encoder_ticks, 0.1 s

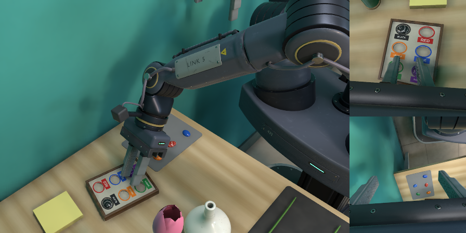R joints 6 -33 4 121 -18 90 -3, 189 -300 1022, 0 0 -100, 0 100 0, 110. L joints -43 74 8 69 -68 57 -93, 526 -175 770, 54 16 -83, 2 -98 -17, 29. Torso joints 420. Camera 725 245 1366, -45 -58 -68, -79 61 0
2115,1673,2089,3430,1842,3077,2012,110,1555,2892,2137,2833,1280,2696,991,29,420

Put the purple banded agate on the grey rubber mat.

2115,1673,2089,3430,1842,3077,2012,110,1546,2898,2135,2828,1290,2710,1010,29,420
